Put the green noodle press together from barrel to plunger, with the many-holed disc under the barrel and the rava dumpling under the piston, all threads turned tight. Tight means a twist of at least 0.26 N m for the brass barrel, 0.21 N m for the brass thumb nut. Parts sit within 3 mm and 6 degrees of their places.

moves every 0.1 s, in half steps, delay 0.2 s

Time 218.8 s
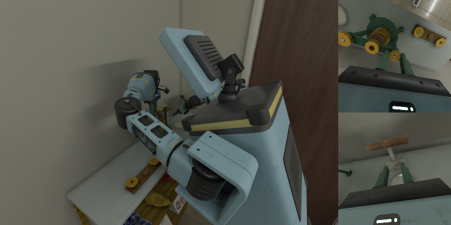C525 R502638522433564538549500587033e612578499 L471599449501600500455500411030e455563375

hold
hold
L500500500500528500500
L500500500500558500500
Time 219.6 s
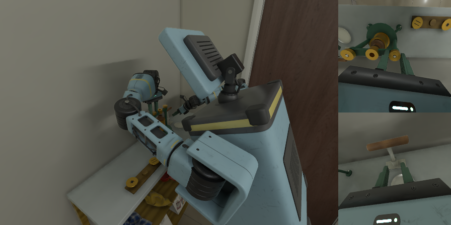C525 R502638522433564538549500587033e612578499 L471599449501600500420501440031e455563376

L500500500500544500500
L500500500500518500500
hold
L500500500500500500504
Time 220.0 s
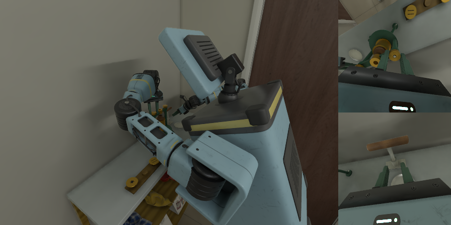C525 R502638522433564538549500587033e612578499 L471599449501600500405501469030e455564376

hold
hold
L500500500500500500510
L500500500500500500507
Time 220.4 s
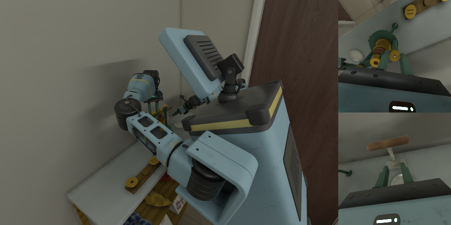C525 R502638522433564538549500587033e612578499 L471599449501600500405501469029e455564376

hold
hold
hold
hold
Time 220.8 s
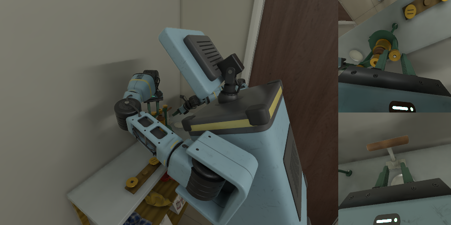C525 R502638522433564538549500587033e612578499 L471599449501600500405501469036e455564376

R492502503 L500490500
R483504507 L501478497501500502540e503480498
R473506510e486498504 L498458494504500502540e503456486
R467508512e466500506 L492448488509500503540e494450473
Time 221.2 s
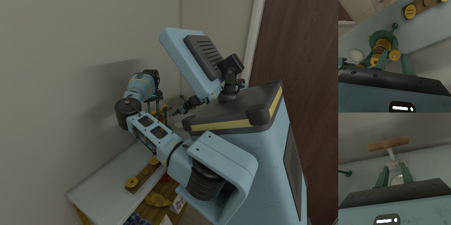C525 R500639523433564538549500587033e610577499 L471597449500600501405500469040e455562376

R467510512 L484468472519500507535
R470506513500500500500 L478498455529500512500
R474506512 L475518447535500513500
R476506511 L475522447535500513500
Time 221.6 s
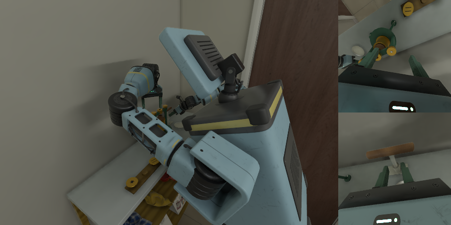C525 R494641525433564538549500587033e603578500 L468591443494599514405499469090e448556364

R482506512 L478522448535500513500e444536408
R485504510500500500467e493502500 L479520449535500513500e453542407
R490500507e488498500 L478522448535500513500
Re493492500 L476518446535500513500
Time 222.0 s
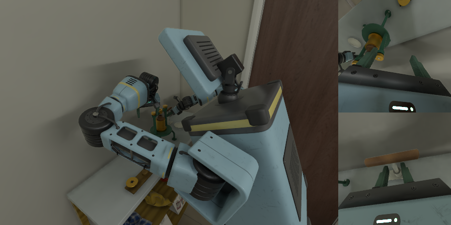C525 R490642528433564538549500587033e599578501 L463595433486592536405498468090e439561349

L478522445532502512500
L480516451532502512500
L486514464523500509500
L491510475513500506500
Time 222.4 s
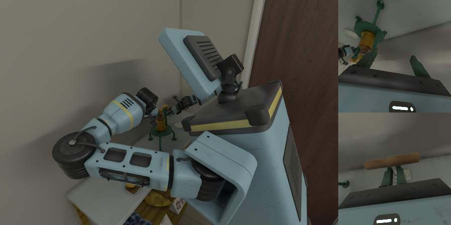C525 R489641528433564538549500587011e597578501 L458599421476576561405497468090e431572322

L495504489507500503500
L498502497
hold
L500500500500500500500
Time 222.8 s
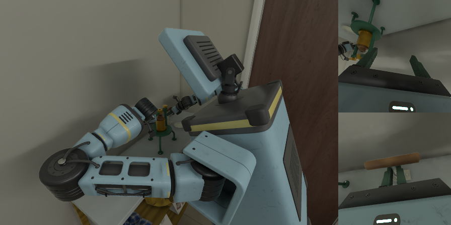C525 R489641528433564538549500587011e597578501 L456600417474571566406496467090e431575316

hold
hold
R502494499
R502480499
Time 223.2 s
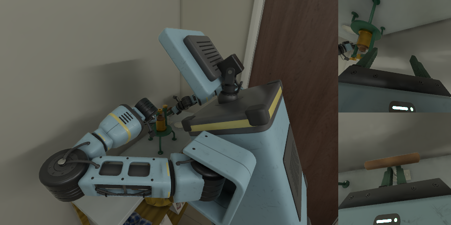C525 R489641528433564538549500587011e597578501 L456600417474571566406496467090e431575316

R500456500
R501434497
R501424494e511460495
R498420487e511460495
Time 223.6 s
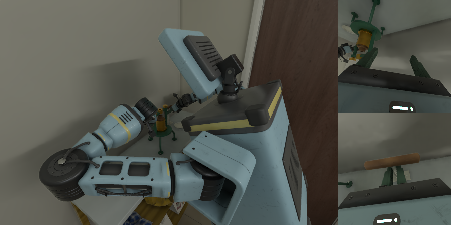C525 R489633528433564538549500587011e599574500 L456600417474571566406496467090e431575316

R495416467e509460492
R494418447 L500502500
R491414432
R491414425
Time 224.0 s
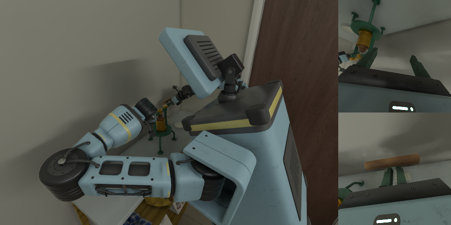C525 R489616522433564538549500587011e601566499 L456601417474571566406496467090e431575316

R489412421e491456489
R490412420e487452487
R492412422e485448484
R492414422e481446482
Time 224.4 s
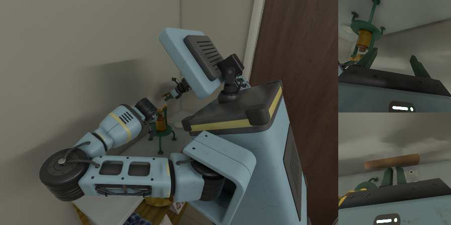C525 R487597505433564538549500587011e599557497 L456601417474571566406496467090e431575316

R489414421e474460486
R489414418e468470488
R489426414497500499500e459476489
R489432407e455466482
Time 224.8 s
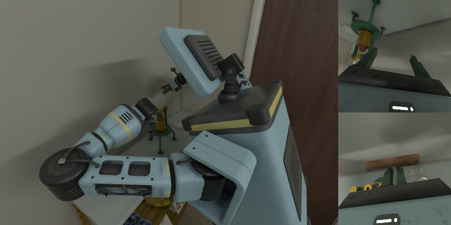C525 R485579488433564538549500587011e594548493 L456601417474571566406496467090e431575316

R487450401e446468480
R487472401e441476479
R478502423
R472524454
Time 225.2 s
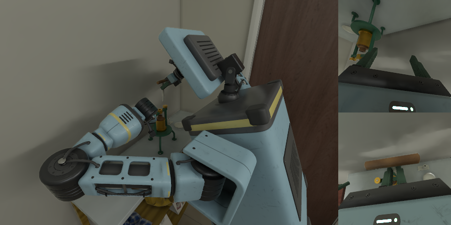C525 R482568468433564538550500587011e583542489 L456601417474571566406496467090e431574316

R476528485
R484522501
hold
R498504501
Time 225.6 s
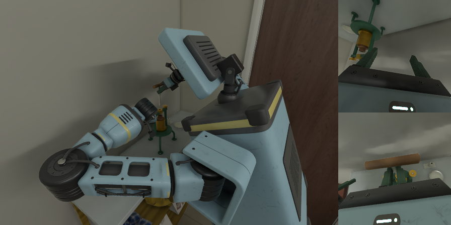C525 R478573462433564538550500587011e576542488 L456601417474571566406496467090e431575316

hold
hold
R498504501502498499500
R497510499502496499500
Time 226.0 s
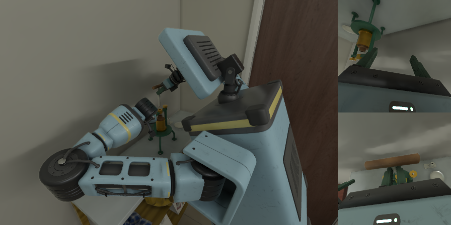C525 R477573462433564538549500587011e575542488 L456601417474571566406496467090e431575316

R497516499
R497516499
R498516501
R500516500502498499500
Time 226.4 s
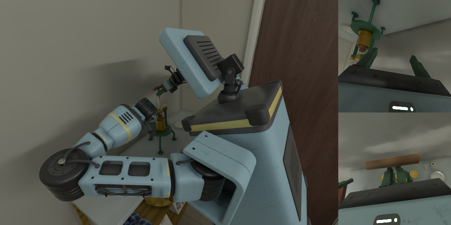C525 R477576462433564537548500588011e575544489 L456601417474571566406496467090e431575316

R500514500
R500512500
hold
hold
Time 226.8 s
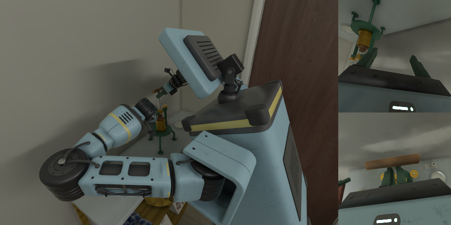C525 R477579462433564537547499588011e575545489 L457600417474571566406496467090e431575316

hold
hold
R500508500
R500518500
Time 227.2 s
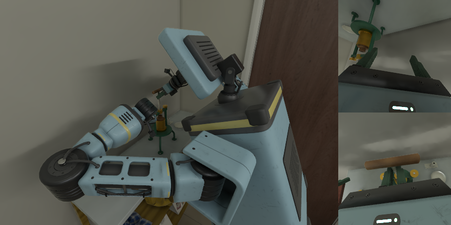C525 R477580462433565536547499588011e574545489 L456601417474571566406496467090e431575316

R499530503
R499534503e498510504
R499536503e499510506
R499536503e496512505
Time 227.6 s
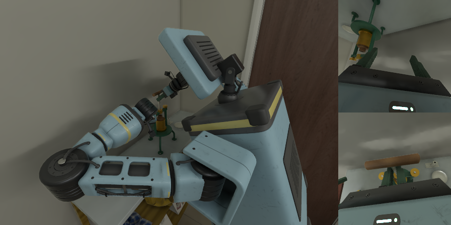C525 R477585462433565536547499588011e574548490 L457601417474571566406496467090e431575316

R499532503
R499524503
R499512503
hold
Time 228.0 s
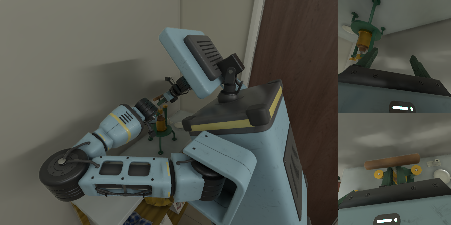C525 R477592462433565536547499588011e573550491 L457601417474571566406496467090e431574316

R499500503501502502500
hold
hold
R498500501502500499510
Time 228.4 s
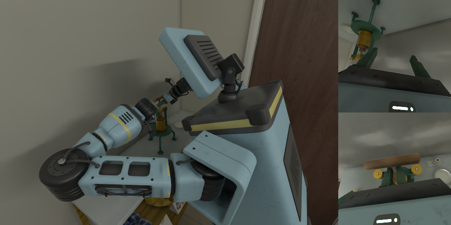C525 R477592462433564537547500588011e573550491 L457601417474571566406496467090e431574316

hold
hold
hold
hold
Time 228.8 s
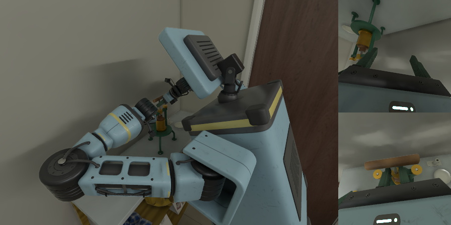C525 R477592462433565537547499588021e573550491 L456601417474571566406496467090e431574316

hold
R508498497
R518496491
R536494481
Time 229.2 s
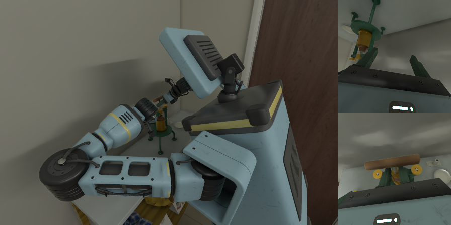C525 R477592462433564537547499588021e573550491 L456601417474571566406496467090e431574316

R552492473500500500540
R563490473500500500540e534486501
R571486480500500500540e546484501
R577480504500500500540e573496509
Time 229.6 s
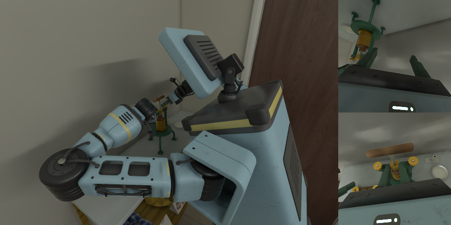C525 R487590457433564537547499588037e578548492 L456601417474571566406496467090e431574316

R578476528500500500539e595510514
R572476536e599516512
R558480534
R540486524
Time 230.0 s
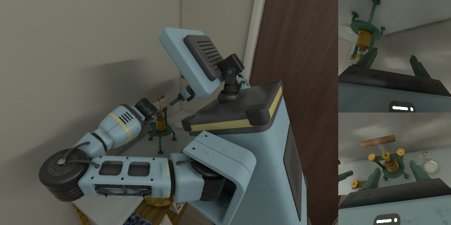C525 R504586461433564537547499588090e596549494 L457601417474571566406496467090e431575316

R522492515
R509496506
hold
hold
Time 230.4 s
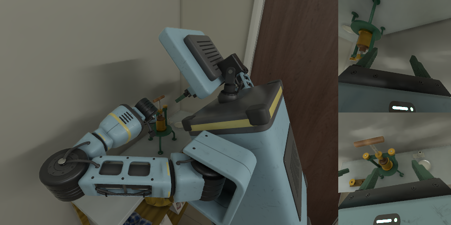C525 R509583465433564537547499588090e605552494 L456601417474571566406496467090e431574316

R500500500
hold
hold
hold
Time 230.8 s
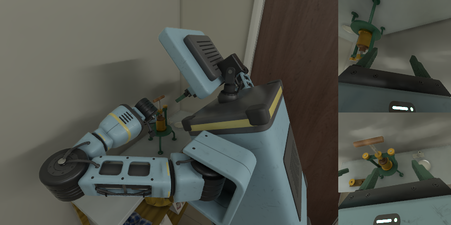C525 R510584465433564537548499588090e605552494 L456601417474571566406496467090e431574316

hold
hold
hold
hold
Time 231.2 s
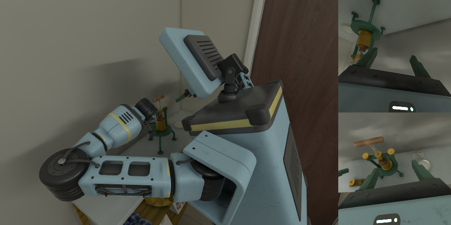C525 R510584465433564537548499588090e605552494 L456601417474571566406496467090e431574316

hold
hold
hold
hold
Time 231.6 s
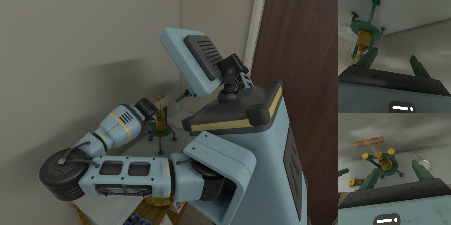C525 R510584465433564537548499588090e605552494 L456601417474571566406496467090e431574316

hold
hold
hold
hold
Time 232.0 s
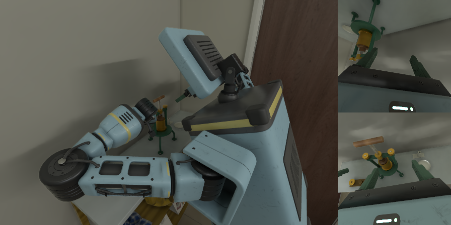C525 R510584465433564537548499588090e605552494 L456601417474571566406496467090e431574316

done
